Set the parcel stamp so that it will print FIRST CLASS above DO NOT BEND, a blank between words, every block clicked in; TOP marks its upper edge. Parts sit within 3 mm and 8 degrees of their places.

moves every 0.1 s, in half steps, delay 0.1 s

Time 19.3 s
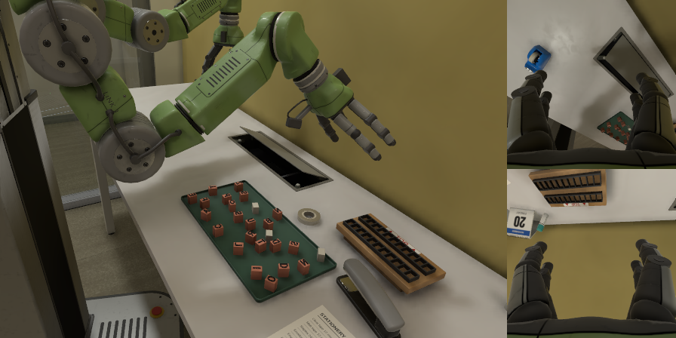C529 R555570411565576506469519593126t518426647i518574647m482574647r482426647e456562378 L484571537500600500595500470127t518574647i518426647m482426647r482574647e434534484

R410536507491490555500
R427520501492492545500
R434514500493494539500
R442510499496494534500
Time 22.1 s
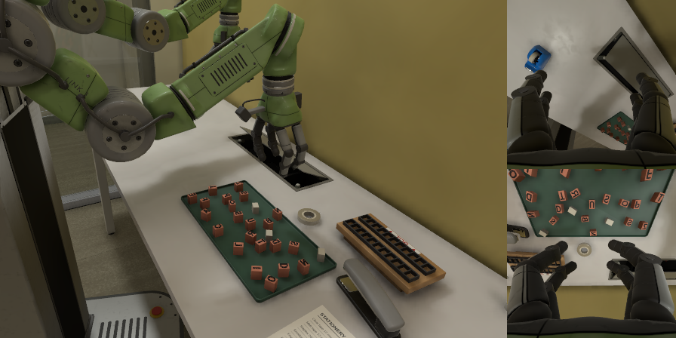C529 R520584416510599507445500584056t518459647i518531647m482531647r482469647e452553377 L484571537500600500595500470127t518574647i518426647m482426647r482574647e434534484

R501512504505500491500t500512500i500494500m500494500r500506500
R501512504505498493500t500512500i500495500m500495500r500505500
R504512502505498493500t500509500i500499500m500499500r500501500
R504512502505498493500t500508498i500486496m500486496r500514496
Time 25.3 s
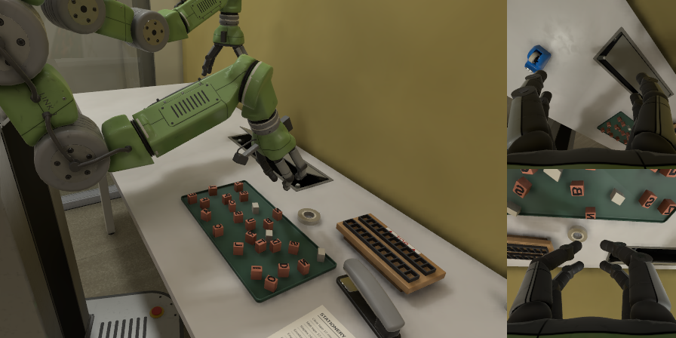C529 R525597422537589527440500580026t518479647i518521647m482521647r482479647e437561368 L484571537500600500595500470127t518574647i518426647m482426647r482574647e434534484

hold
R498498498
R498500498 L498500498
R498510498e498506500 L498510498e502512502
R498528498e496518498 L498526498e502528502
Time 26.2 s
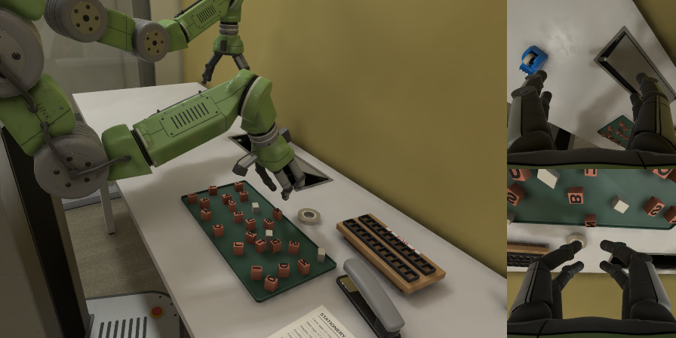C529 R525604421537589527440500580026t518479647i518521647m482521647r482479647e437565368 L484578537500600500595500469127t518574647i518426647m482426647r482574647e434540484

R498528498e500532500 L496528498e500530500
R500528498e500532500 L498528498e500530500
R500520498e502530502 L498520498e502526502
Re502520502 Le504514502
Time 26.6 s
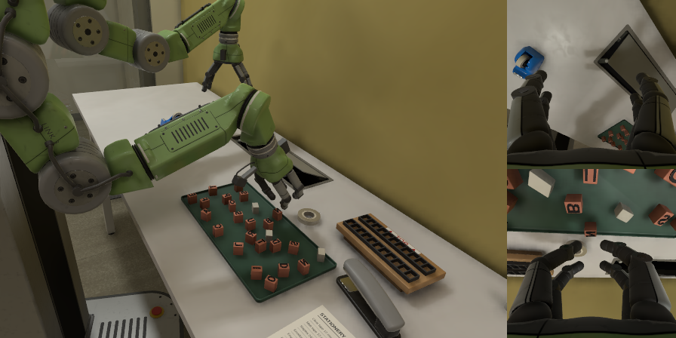C529 R525610421537589527440500580026t518479647i518521647m482521647r482479647e437572368 L484585537500600500595500470127t518574647i518426647m482426647r482574647e434547484

hold
hold
hold
Re500502500 Le502500502
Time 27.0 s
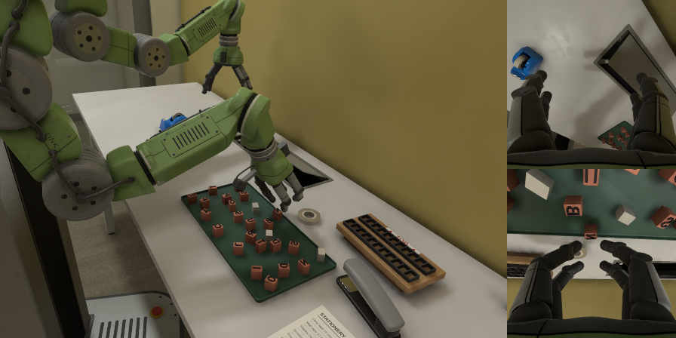C529 R525611421537589527440500580026t518479647i518521647m482521647r482479647e437575368 L484586537500600500595500469127t518574647i518426647m482426647r482574647e434549484

hold
hold
R498512500500500498500
R498524498
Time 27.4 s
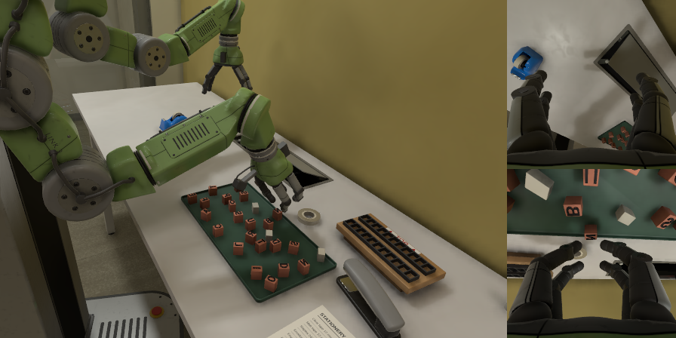C529 R526612422537589527440500580026t518479647i518521647m482521647r482479647e437575368 L484586537500600500595500470127t518574647i518426647m482426647r482574647e435549484

R498526498
R500520498t500503500i500497500m500497500r500503500
R498512498502500500500t500505500i500495500m500495500r500505500
R498506498t500505500i500495500m500495500r500505500
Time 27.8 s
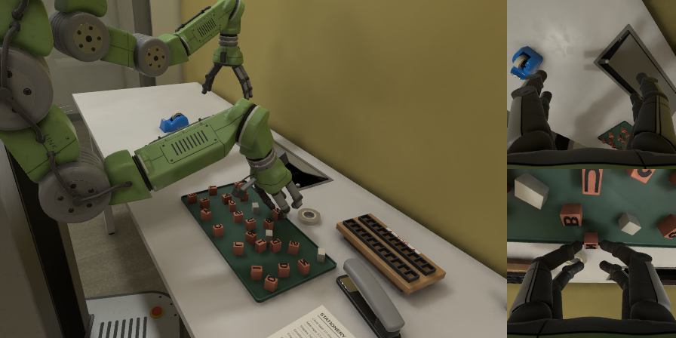C529 R526617421537589527440500580023t518480647i518520647m482520647r482480647e436575368 L484586537500600500595500470127t518574647i518426647m482426647r482574647e434549484

Rt500501499i500498499m500498499r500502499
Rt500504499i500493498m500494498r500506498
Rt500507497i500489496m500490496r500510496
Ri500490497
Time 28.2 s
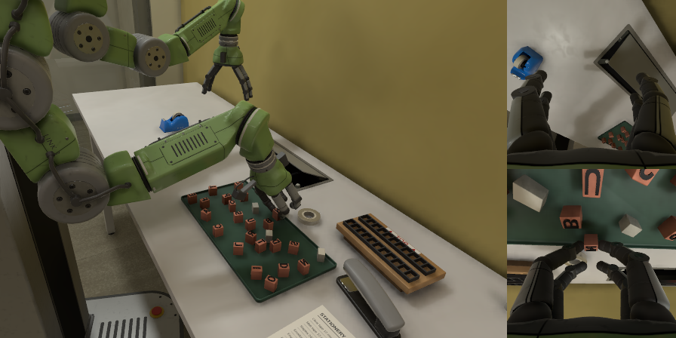C529 R525617421537589528440500580017t518483646i518516646m482514646r482486646e436575367 L484586537500600500595500470127t518574647i518426647m482426647r482574647e434549484

R498498500t500507498
R498490500t500507498
R498482500m500499500r500501500
R498472498i500490497
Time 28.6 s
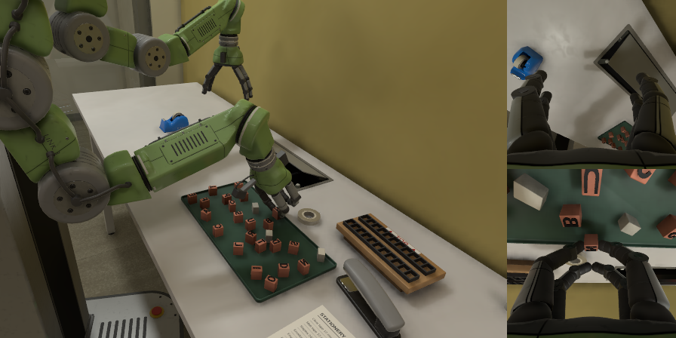C529 R525616422537589528440500580016t518484646i518516646m482507643r482493643e436575367 L484586537500600500595500470127t518574647i518426647m482426647r482574647e434549484

R500462498
R506450497498494502500
R515444494495484505500
R530452490493470509500
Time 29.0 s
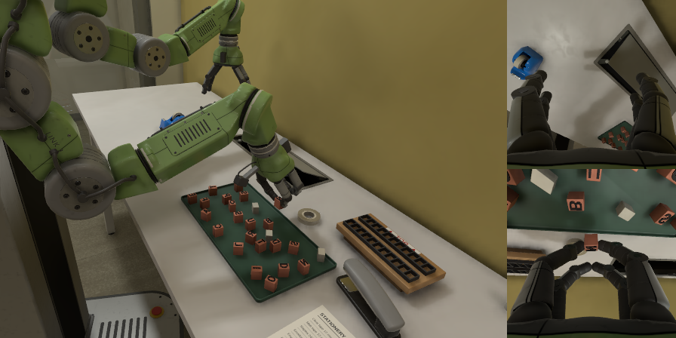C529 R526607421536589528438500578016t518484646i518516647m482507643r482493643e438574369 L484586537500600500595500470127t518574647i518426647m482426647r482574647e434549484

R544466485491456511500
R559480477489440509500
R570490472489426507500
R575496467494418503500
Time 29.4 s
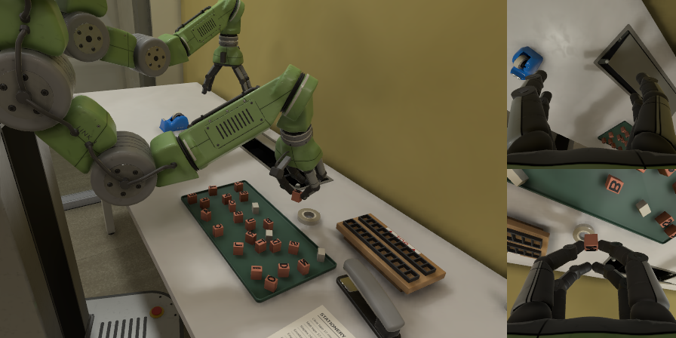C529 R536602418519593531414500551016t518484646i518516647m482507643r482493643e453571374 L484586537500600500595500470127t518574647i518426647m482426647r482574647e434549484

R577496463498416500500
R575498461504416499500
R571500462510420499500
R559504467512432501500
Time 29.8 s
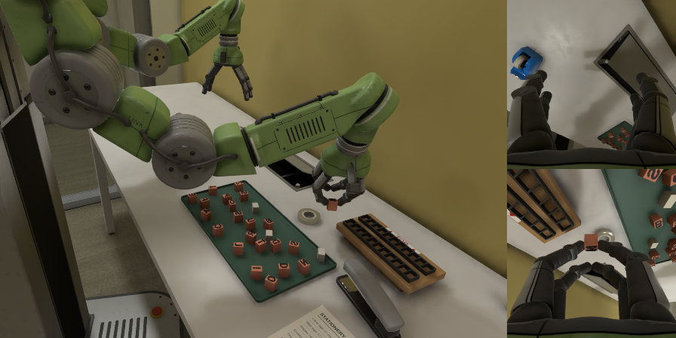C529 R552601411496593537400499491016t518484646i518516647m482507643r482493643e478563376 L484586537500600500595500470127t518574647i518426647m482426647r482574647e434549484

R548504472514446502500
R531502480512466501500 L498498500
R516498488508480501500
R505500495
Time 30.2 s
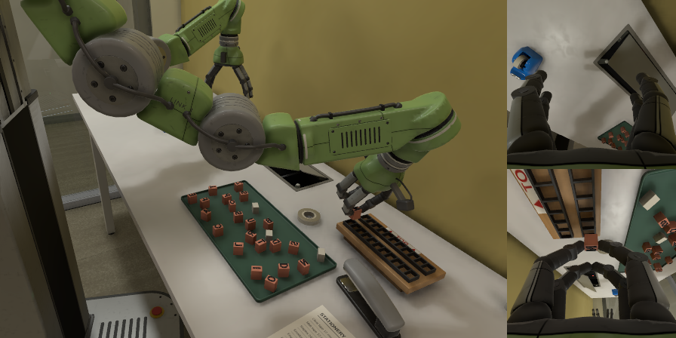C529 R561602406480589541409499458016t518484646i518516647m482507643r482493643e496552374 L485586537500600500595500469127t518574647i518426647m482426647r482574647e434549484

R500500498502496498500
hold
R500500500
hold
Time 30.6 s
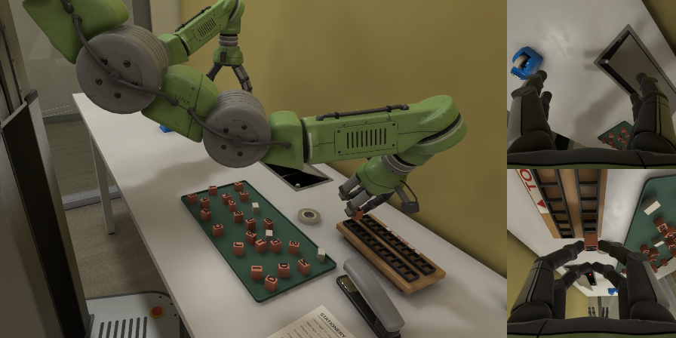C529 R562603406479588542411500455016t518484646i518516647m482507643r482493643e498550373 L484586537500600500595500470127t518574647i518426647m482426647r482574647e434549484

hold
R498508498t500510496i500486494m500495498r500505498
R500516496500502500500t500519492i500473487m500483491r500517491
R500520496t500528484i500461475m500471480r500529480
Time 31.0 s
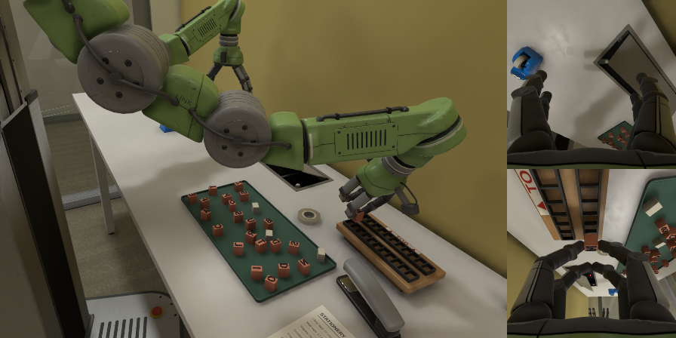C529 R562604406479588542411500455015t518484646i518515646m482506643r482494643e498550373 L484586537500600500595500470127t518574647i518426647m482426647r482574647e434549484

R498518498t500529483i500459473m500470479r500530479
R498514500t500530483i500458473m500470479r500530479
R498508500m500470480r500530480
R498506500
